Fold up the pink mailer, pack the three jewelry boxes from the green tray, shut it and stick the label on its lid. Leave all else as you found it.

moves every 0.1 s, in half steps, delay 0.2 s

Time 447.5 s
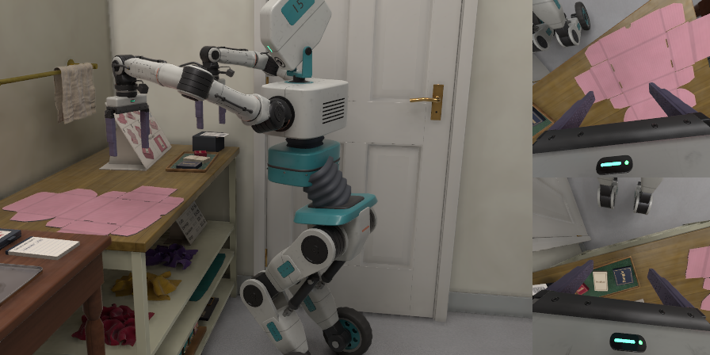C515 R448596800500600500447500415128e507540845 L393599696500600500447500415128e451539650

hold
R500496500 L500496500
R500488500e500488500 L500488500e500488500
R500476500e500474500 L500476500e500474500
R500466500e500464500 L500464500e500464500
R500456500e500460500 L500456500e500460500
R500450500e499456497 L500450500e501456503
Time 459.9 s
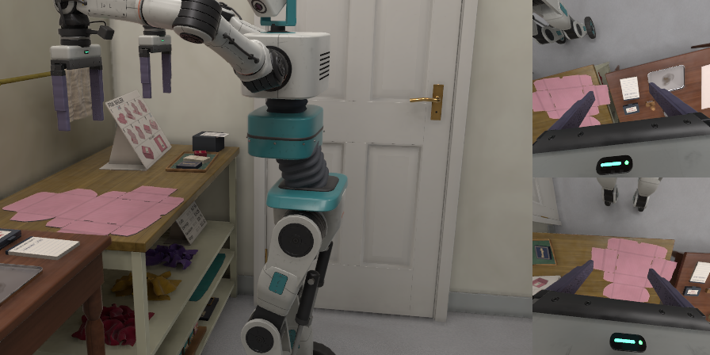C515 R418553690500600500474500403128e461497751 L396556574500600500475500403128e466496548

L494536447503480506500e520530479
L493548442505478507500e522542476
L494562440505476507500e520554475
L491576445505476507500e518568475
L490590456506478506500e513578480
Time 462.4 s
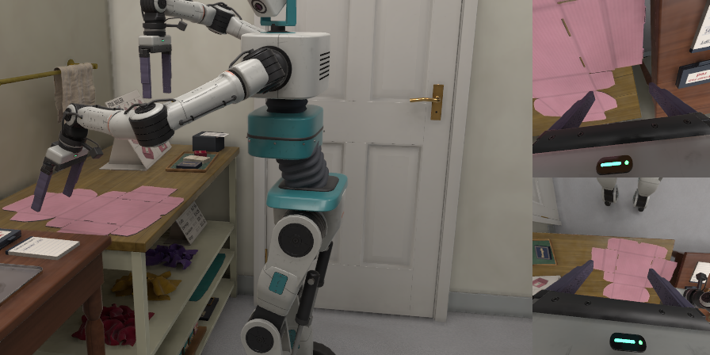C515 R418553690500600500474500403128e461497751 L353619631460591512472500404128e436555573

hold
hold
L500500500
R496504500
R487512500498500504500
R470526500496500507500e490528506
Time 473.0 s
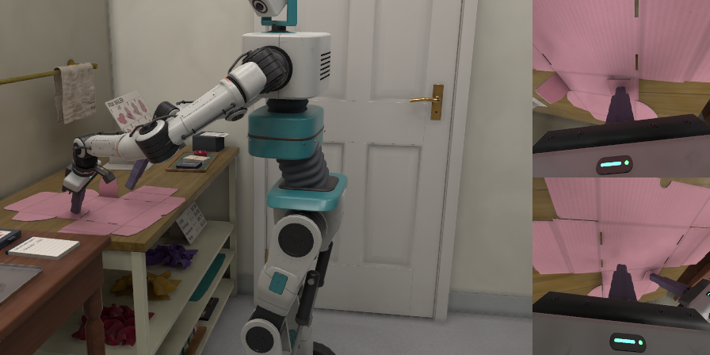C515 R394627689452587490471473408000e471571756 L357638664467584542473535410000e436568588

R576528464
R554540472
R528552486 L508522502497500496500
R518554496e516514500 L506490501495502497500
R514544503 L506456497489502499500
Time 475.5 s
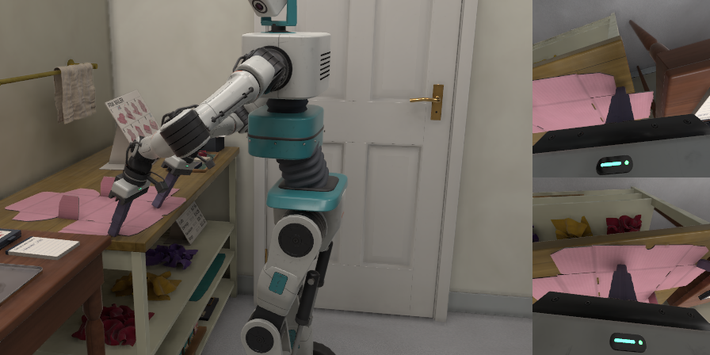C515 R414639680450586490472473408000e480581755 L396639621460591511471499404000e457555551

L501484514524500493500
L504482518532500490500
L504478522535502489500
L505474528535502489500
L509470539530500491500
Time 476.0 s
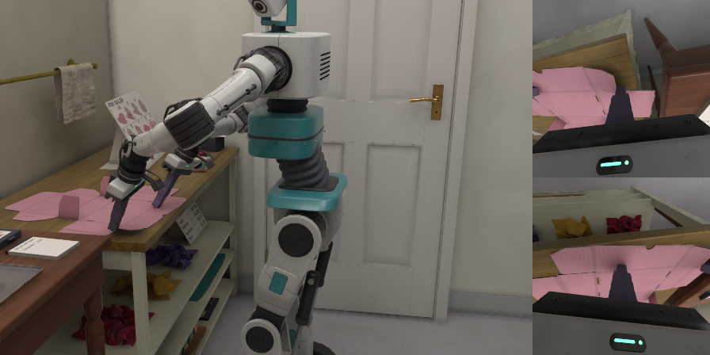C515 R414639680450586490472473408000e480581755 L396635622465589528471518406000e460550547

L511470547522500493500
L515476558
L510480553502500501500
L514490555497500501500
L514502555497500501500
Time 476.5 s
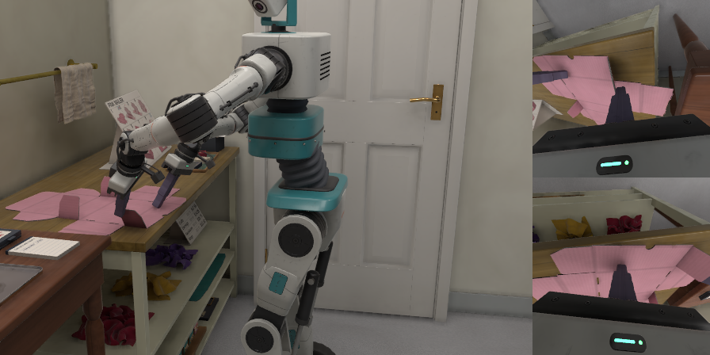C515 R414639680450586490472473408000e480581755 L399628632470585544472536411000e462547545

L515518553
L513530548e478532529
L511542538
L508548527
L510548515
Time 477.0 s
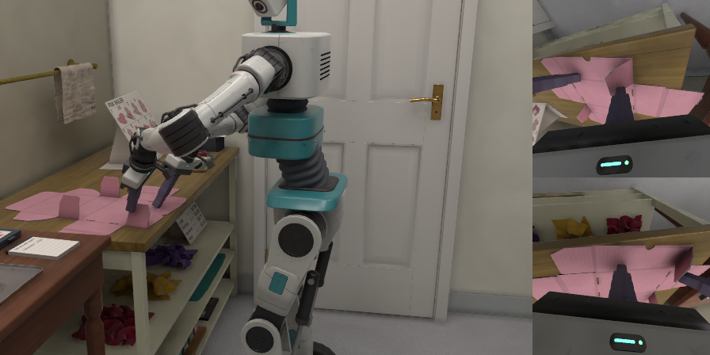C515 R414639680450586490472473408000e480581755 L403631647469585542472534410000e456555552

L512544504
L509528500
L510526498
hold
hold
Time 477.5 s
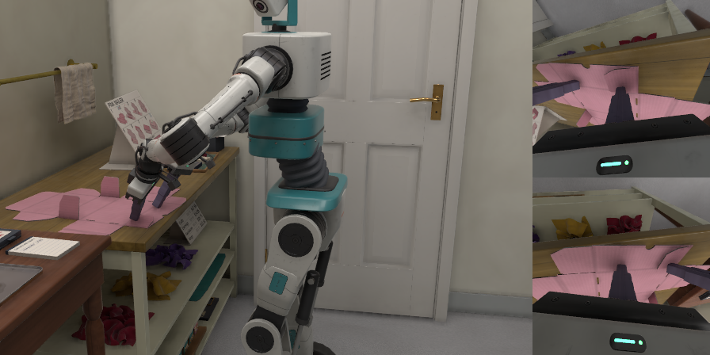C515 R414639680450586490472473408000e480581755 L405637649467584543472535411000e456561555

R512502520505500491500
R517476541513500489500
R518474573518502492500 L506526494496500495500
R524484587517500493500e509476550
R529500599518500492500e517476557
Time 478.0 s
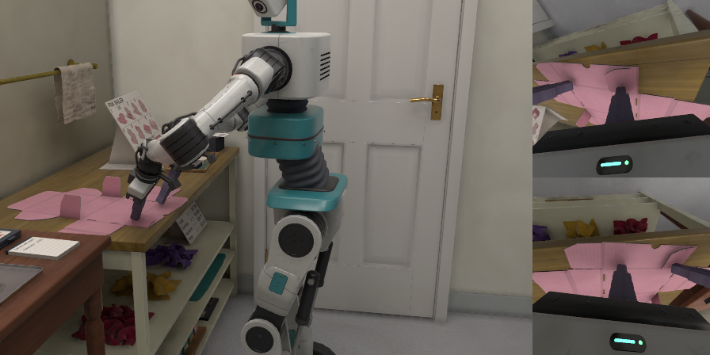C515 R417635686453588495471479407000e479580757 L405637650468584544472535411000e456561554

R529504599520500493500e521478554
R525508588517500493500e522482544
R519514571514500494500e521488534
R511526542509500496500e515498515
R504534514e509506500
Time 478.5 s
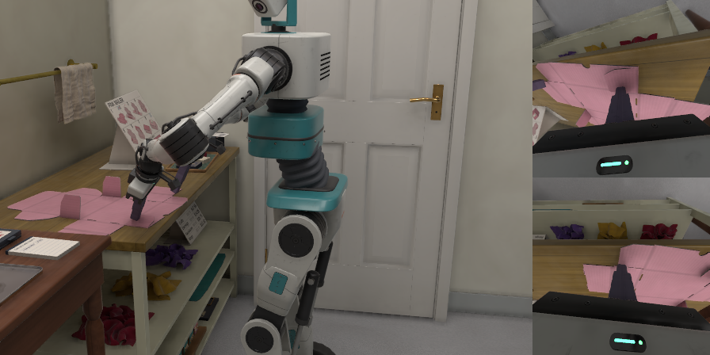C515 R425635711459590510470497405000e485574771 L405637650468584543471535411000e456561554

R495522488
R489504474
R488500471
R492496482497500501500
R492492482492500502500
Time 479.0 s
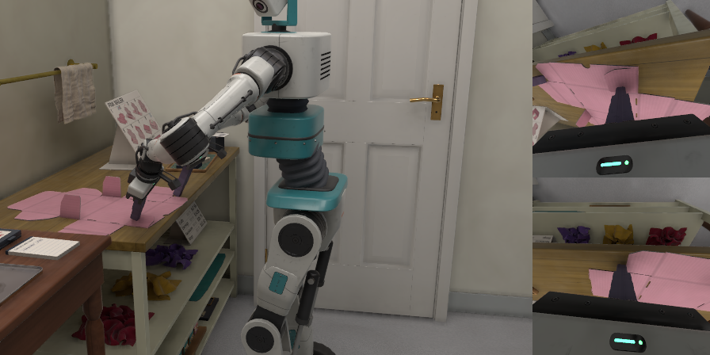C515 R426639713460591514469501405000e486575771 L405637650467584543472535411000e456561555

R493486480484498505500
R493482478472498510500 L507526499
R493480476464498512500
R490476472464498512500
R488472467465498511500
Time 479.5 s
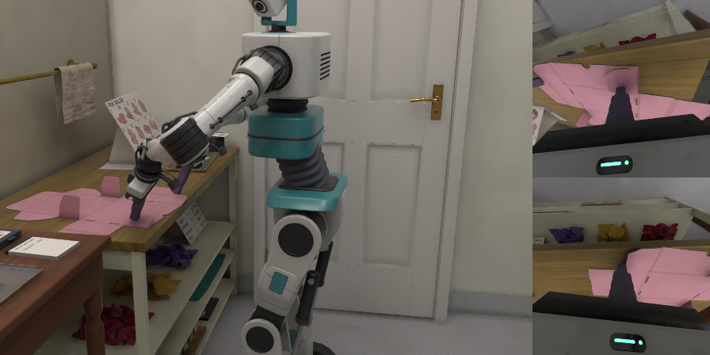C515 R425637712457590504469489406000e488575775 L405637649467584543472534410000e456560554

R487468457469498511500
R486470450476498507500e503498504
R484474458489500503500
R483478455499500502500
R482490449503500499500
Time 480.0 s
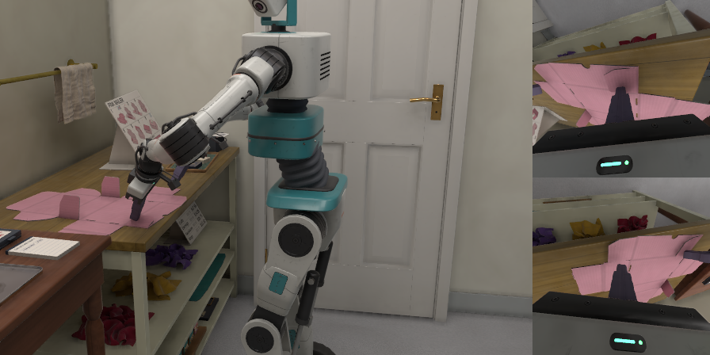C515 R422629704450585482471464411000e495573781 L405637649467584543472534410000e456561554

R480502444504500497500
R481518447
R483530452
R487540461e487516466
R491546470e494514474
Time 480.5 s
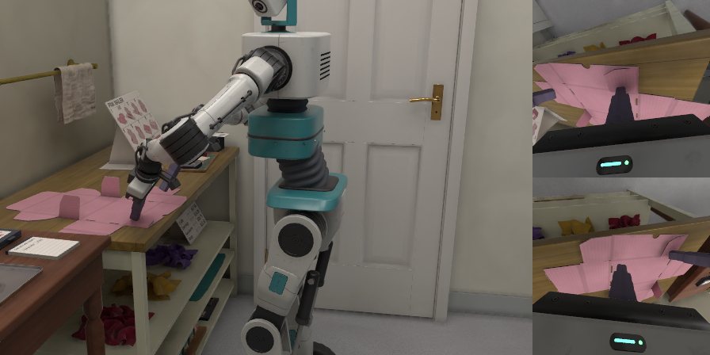C515 R418629690450585484471466411000e485577769 L405637649467584543472534410000e456560554

R498546483
R507542490
R505526496
R505520496
hold
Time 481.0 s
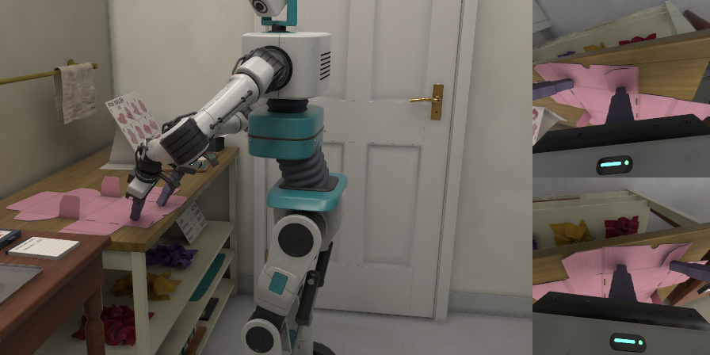C515 R417638684449585484471465411000e485582762 L405637649467584543472534410000e456560555

hold
R502496501511498492500
R501476512524498488500
R507474547526500489500
R519484583523500492500e497472535
R526498600522500493500e512474554
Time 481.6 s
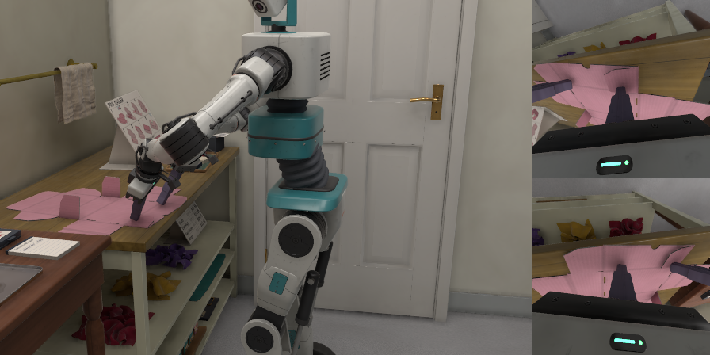C515 R417636685453588491471475408000e481580759 L405637649467584543472535411000e456561554

R530506597520500493500e520480552
R525510588517500493500e524484545
R519514574514500494500e521486536
R512526545511502497500
R503534515
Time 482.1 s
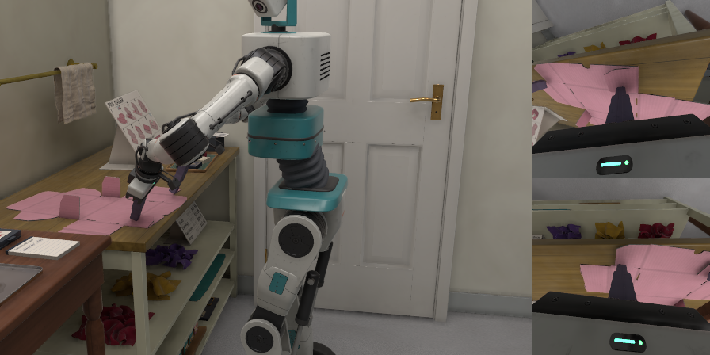C515 R425635711459591510470497405000e485573773 L405637649467584543472535411000e456561554

R495522488
R491504475
R490500472
R492496482496498500500
R492492485490498502500
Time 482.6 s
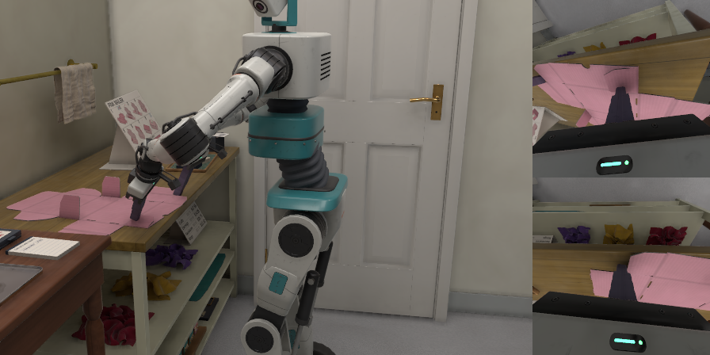C515 R426639713460590514469501405000e485575771 L405637649467584543471534410000e456561555

R491486484484498505500
R492482482475498509500
R493480480467498512500
R491478475464500512500
R489474469465500511500
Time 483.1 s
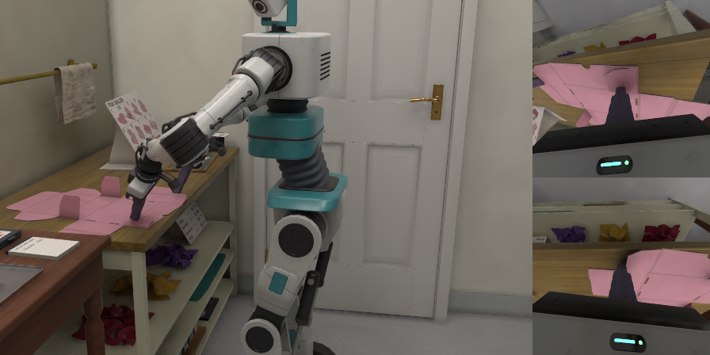C515 R425637712458590506469492405000e488574775 L405637649467584543472534410000e456561554

R487470461470498509500e519492519
R485470451477498508500e501496503
R483476448
R482478449498500499500
R481490447
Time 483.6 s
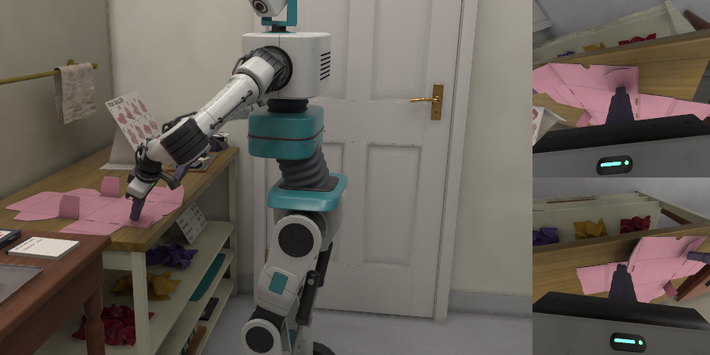C515 R423630705450585483472465411000e495573782 L405637649467584543472534410000e456560554

R480502444503500499500
R481518447
R483530452
R487540461
R490546472e493514471
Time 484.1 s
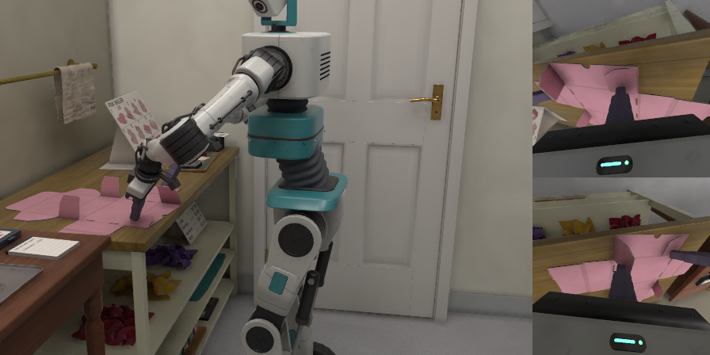C515 R418628691450585483471466411000e485577769 L405637649467584543472534410000e456560554

R499548481
R506544489
R510530494
R509530496
hold
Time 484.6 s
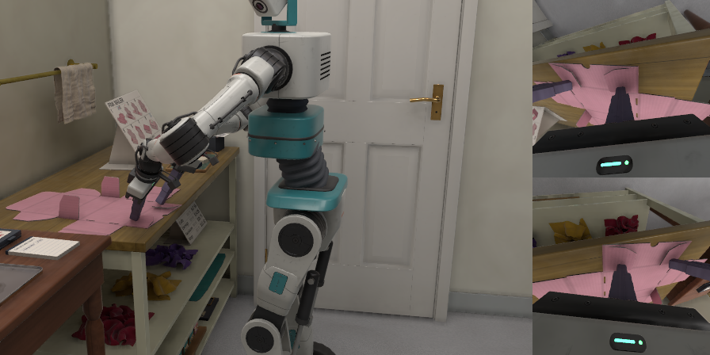C515 R416637684449584484472465411000e484581762 L405637649467584542472534410000e456560555

hold
L506492501496500495500
L503460504490500497500
L483436523493502496500
L468440539497504494500
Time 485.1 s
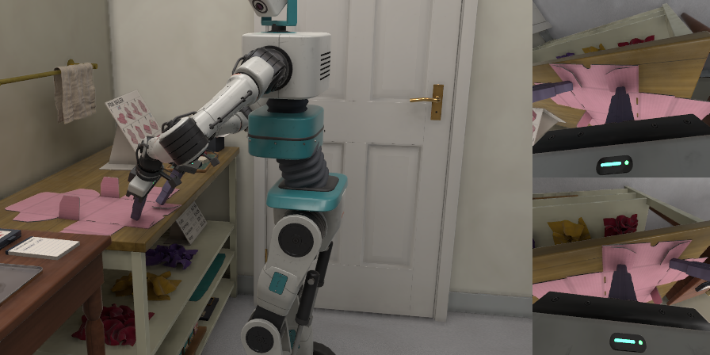C515 R416637684448584483472465411000e485581763 L406636649468586540472532409000e456560555

L453468559501504489500
L443494572503504486500
L440506579506506485500
L443510576507504488500
L454524561506502489500
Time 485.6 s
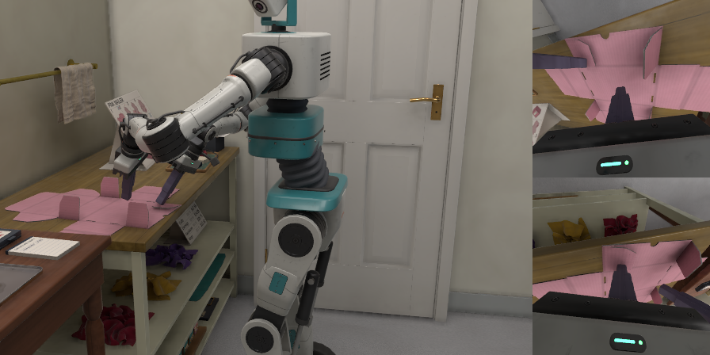C515 R416637684448584483472465411000e485581763 L393626666479589541472535411000e441563571

L465540545505502491500
L481556522e493516535
R508524498 L494562503500500500500
R504498500506500494500 L503558490
R504470500509500491500 L507546483
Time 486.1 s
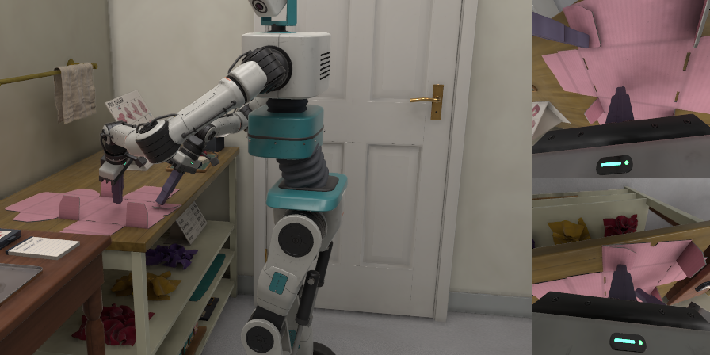C515 R416637684448584483472465411000e485581763 L386635677486589544473539412000e437567584

R514446499514500494500e464478483 L508536481
R528448495520500497500e461480472
R550484486526500498500
R569516480530502498500
R575532488530502498500
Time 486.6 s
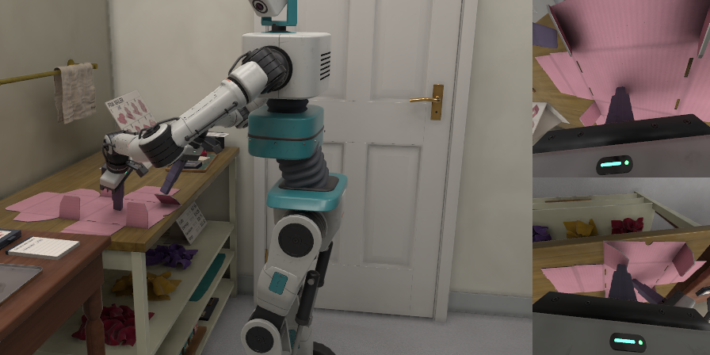C515 R422628683452587495471478407000e478578759 L386639676484587547472541413000e439569583

R565534501528502499500
R533524527519500499500e505504496
R502510547e503490533
R484502539
R480498516
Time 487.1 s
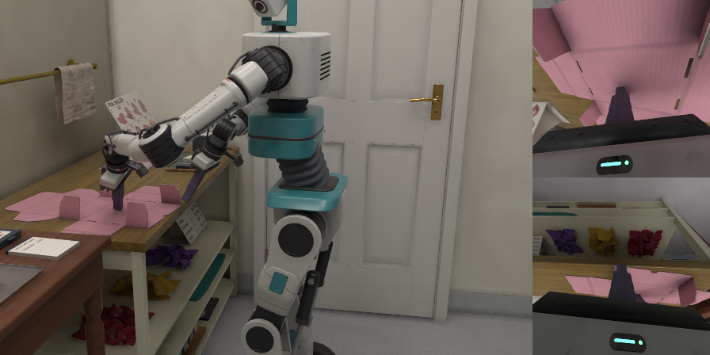C515 R437634684452586515470500405000e477582748 L386639676484587547472542414000e439569583

R479488505
R479480505
R473472508498502495500
R465468511498502487500
R457466513497500485500
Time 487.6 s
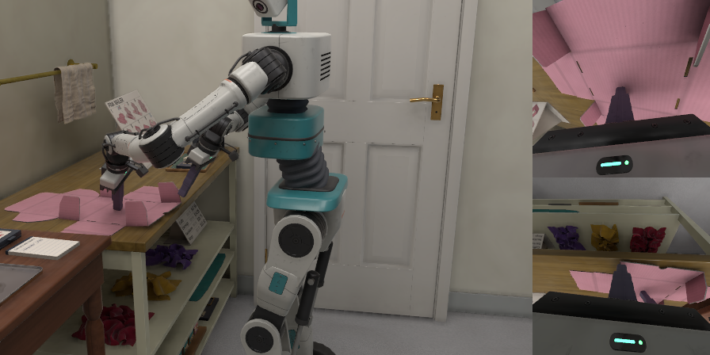C515 R433631688453587514470500405000e477580752 L386639676484587547472541413000e439569583

R451470515495500484500
R446476516493502483500
R442484519495502484500e478470504
R439492520495500484500
R439500522495500484500
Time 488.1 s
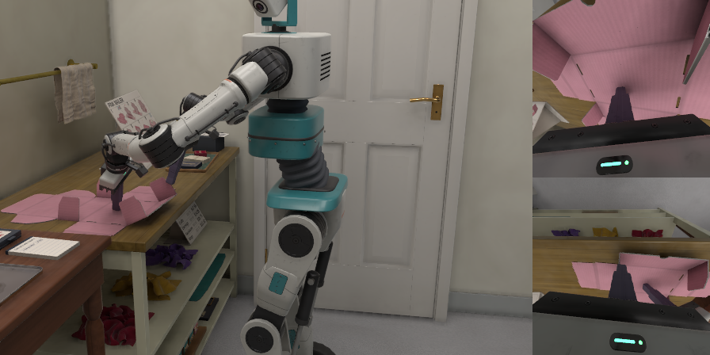C515 R423622691468594510469500405000e471574753 L386639675483587546472541413000e439569583

R437508521495500484500
R437514521496500486500
R442520519498500492500
R450520517
R460512515
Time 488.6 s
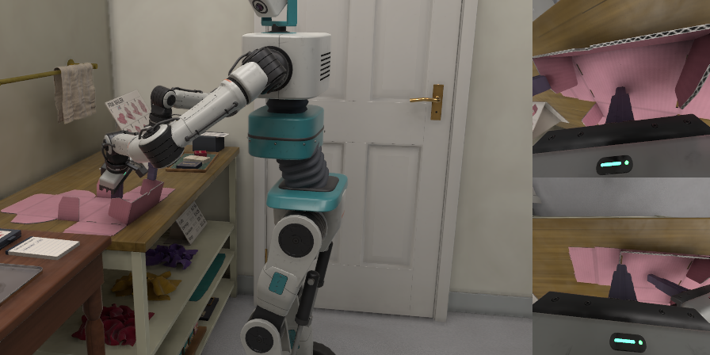C515 R407621696481598506469500405000e466567751 L386639675483587546472541413000e439569583

R472498510
R497486501502500508500
R525476491504500514500
R544478485503500515500
R547480484504500514500e513506518 L512530490
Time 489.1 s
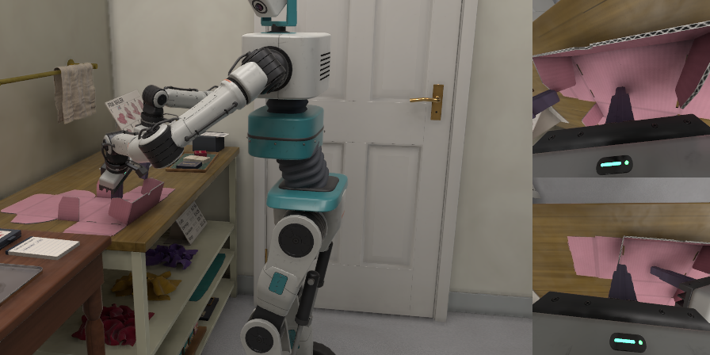C515 R403620698478597507469500405000e464565750 L386639675483587546472541413000e439569583

R536482488503500511500 L507504499
R522484493503500506500 L499474506
R513492498 L473450504492500502500
R504496497 L447442492486500509500
L426464481481498510500
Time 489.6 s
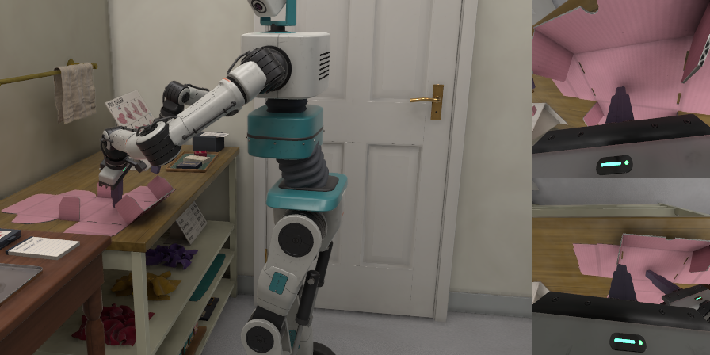C515 R412614695468594510470500405000e467567754 L385635676485589544472539412000e437568584

R495502497497500501500 L409486479477498513500
R479504480487500500500 L405498479476498515500
R462510461475498500500 L405500483478498515500
R445520446467498503500 L402504488480498512500
R432528441466500504500 L403508491482498513500
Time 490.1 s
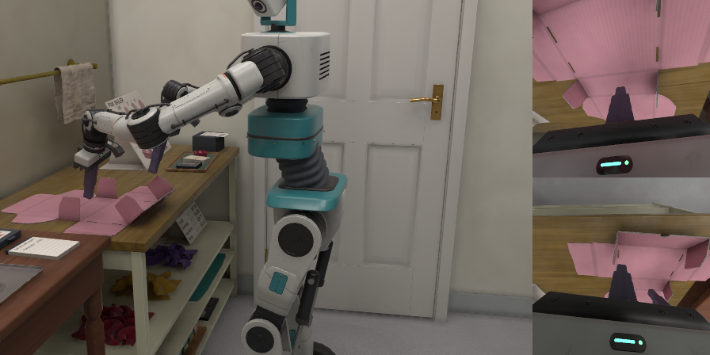C515 R409614692468595504470494405000e467567753 L363629671474593526470518406000e429561595

R424536443469500506500 L410512481484500512500
R424546448473498508500 L422514467485500510500
R433554455480500507500 L457514452
R448560465486500506500 L491512445e499504454
R470564479490500506500 L499508459
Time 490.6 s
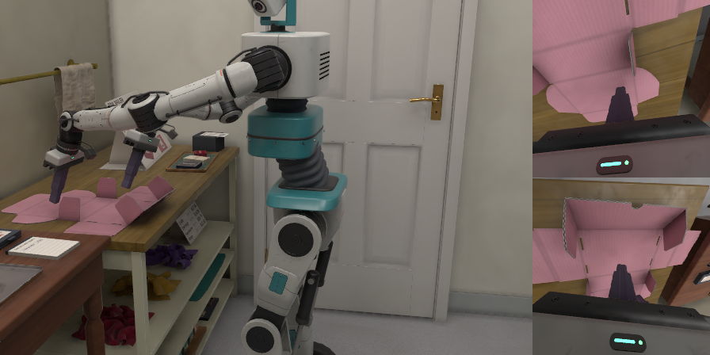C515 R390624677465591478471467410000e467571746 L340631666466593512470501405000e425555618

R490566493e510518490 L500504487499500502500
R503562506
R510550510
R510538510
hold
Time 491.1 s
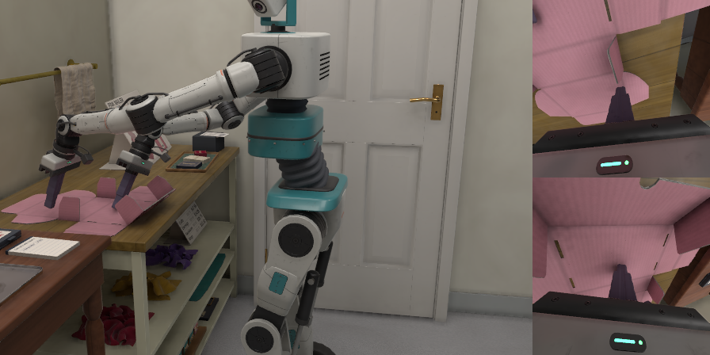C515 R385639674461588472472460413000e468575740 L340632659464593511470500405000e425555611

R510538510
hold
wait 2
L496504500
L496506500
hold
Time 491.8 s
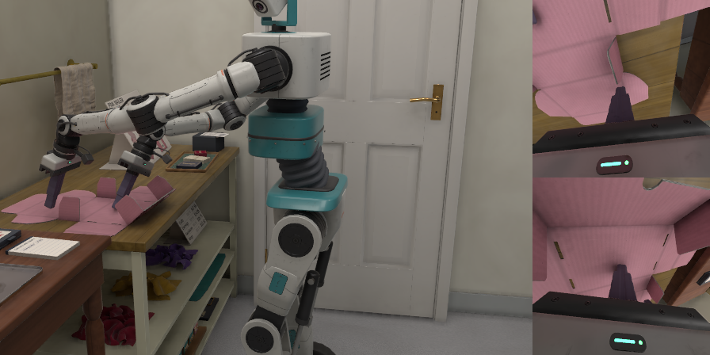C515 R385639674460587471473458413000e470576741 L340632659464593511470500405000e425555611

L497504501
hold
hold
L503504486500492500500
L511504472500484500500
L513506475
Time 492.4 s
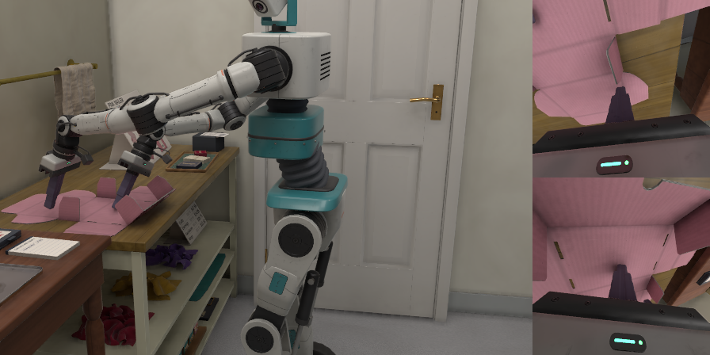C515 R385639674460587471473458413000e470576741 L340633659464593511471500404000e425555612

L514504491
L516494495502500501500
L521484495503500504500
L526476494502500505500
L532470495502500505500
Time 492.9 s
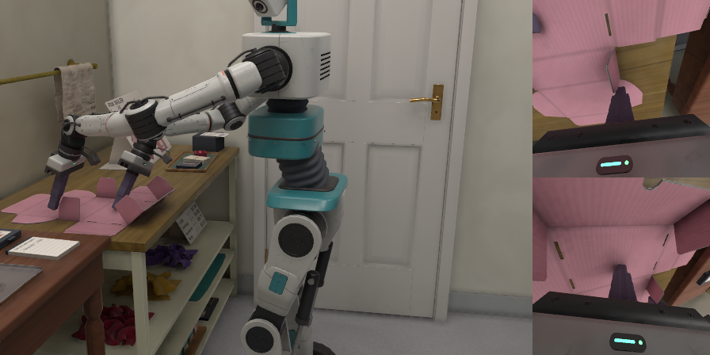C515 R385639674460587471473458413000e470576741 L344632654462592509477500403000e426557603

L540472494502500505500
L545476492501500503500
L549482492501500503500
L551488493503500504500
L551498493503502504500e516494457
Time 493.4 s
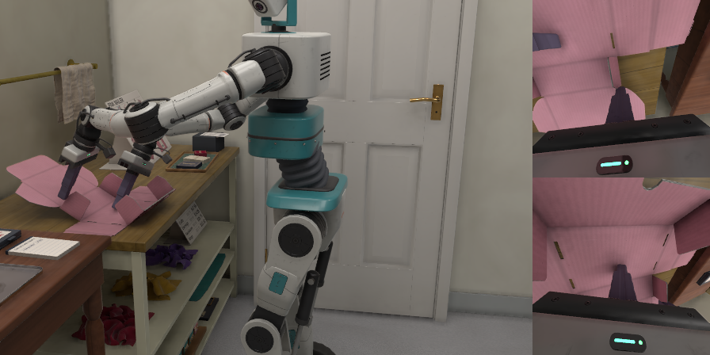C515 R385639674460587471473458413000e470576741 L354622652455589510477500403000e429556588

L549506492501502503500e517498464
L549514492e517506473
L547522493e516510479
L540528494e513508484
L533532493e511508488
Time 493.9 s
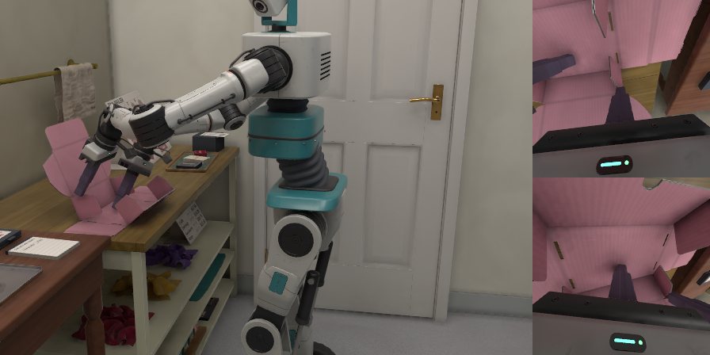C515 R385639674460587471473458413000e470576741 L366620650450586512477500403000e434556577

L523530494e506506492
L513526498
hold
hold
R508514502506492492500 L505522498498500495500
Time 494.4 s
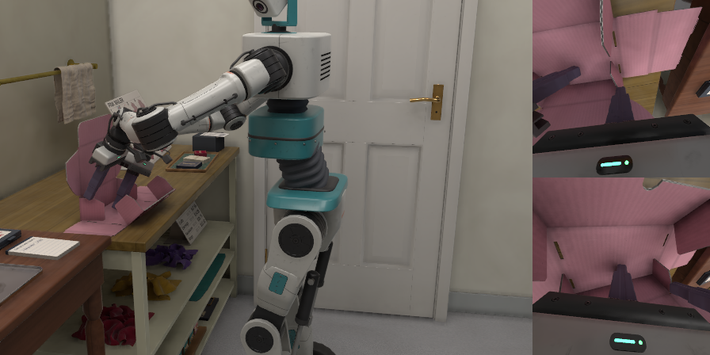C515 R385639674460587471473458413000e470577741 L372622649450586512477500403000e437557573

R509490500508486493500
R524468519510490494500
R542450541516496495500
R553444542522500496500
R557442533529500497500
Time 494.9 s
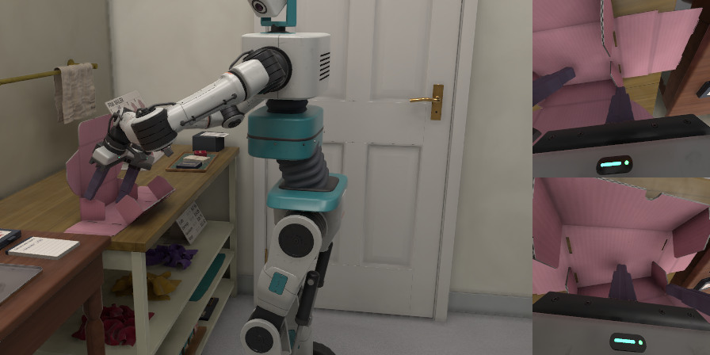C515 R389634677465590474478465409000e469575743 L372622649450586512477501403000e437557573

R558442527531500496500e483468511
R557442526533502497500
R556448535530502498500
R552458546526500498500
R537478558515500497500
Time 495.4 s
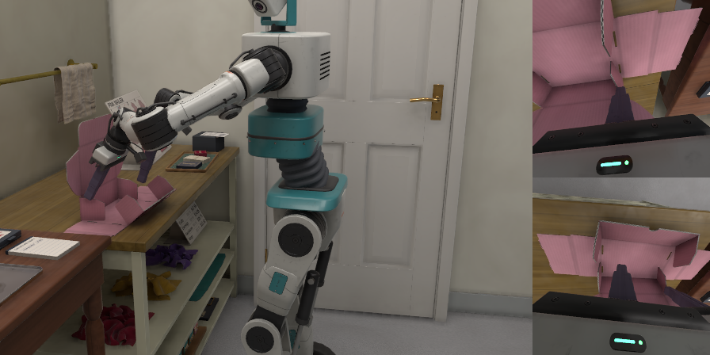C515 R405618685466594498477490403000e466569749 L372622649450586512477501403000e437557573

R522498560506502497500
R511512538
R502520513
R495520502501500498500
R486516501500500496500
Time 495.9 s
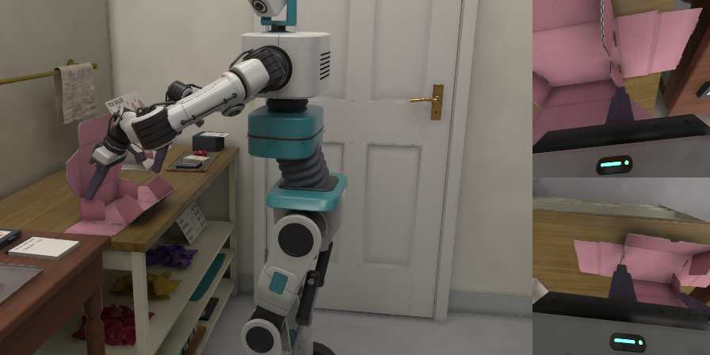C515 R412615697467594507476499403000e469567757 L372622649450586512477501403000e437557573

R468514501498500490500
R451518503499500486500
R451522503497498485500
R457524500496500486500
R463526501497500489500
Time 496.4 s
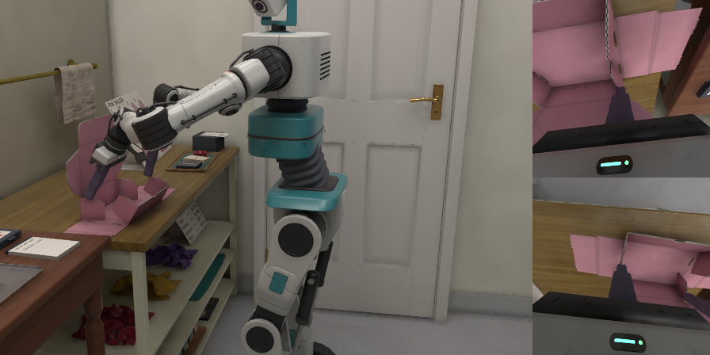C515 R404619698474596507476500403000e466566754 L372622649450586512477501403000e437557573

R470524502498500492500
R483516502498500495500
R493508501
hold
hold
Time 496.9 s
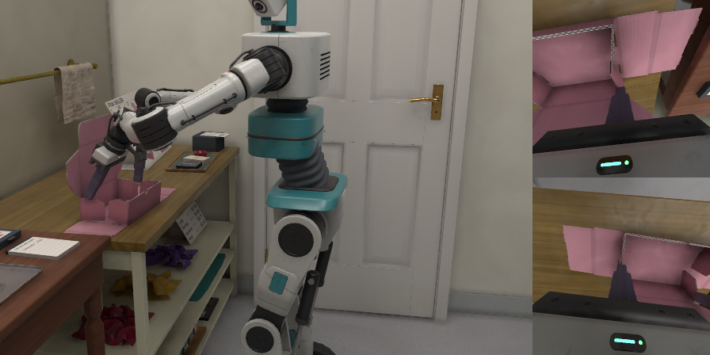C515 R397623699483598504476500403000e463564747 L372622649450586512477501403000e437557573

R499506502e498496504
R498508504500502500500
R495516504499502497500
R494522503 L504518497497500496536
R497518501 L502500492497502496500
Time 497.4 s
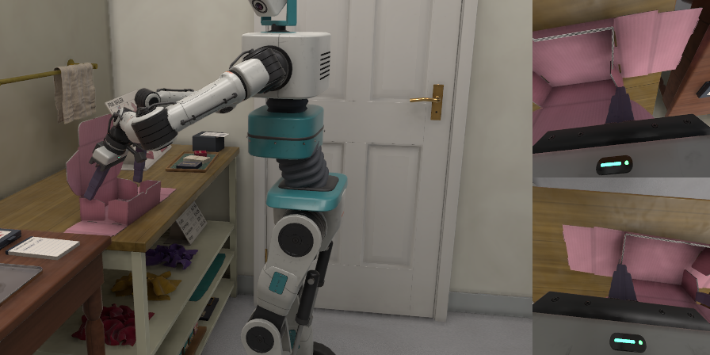C515 R396624699483598504476500403000e462563747 L372622649450586512477501403000e437557573

L505482487498502495500
R500510500500500500500 L527482487496502486500
L550492491493500478500
L547504493494500481500
L525512495498500487500
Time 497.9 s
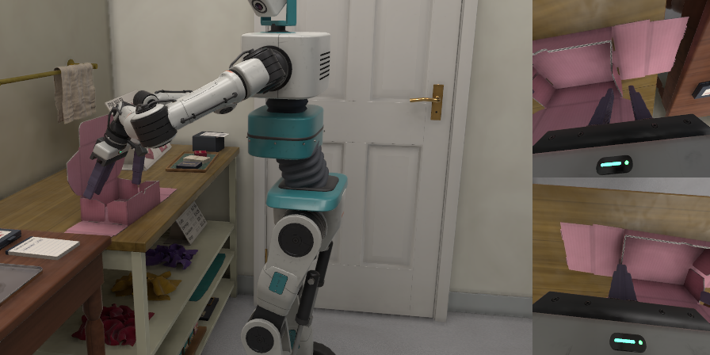C515 R396625699483598504476500403000e462563747 L377619647456589511476500403036e437555571

L506530497
L496548500
L489558503
L486556501
L490534502
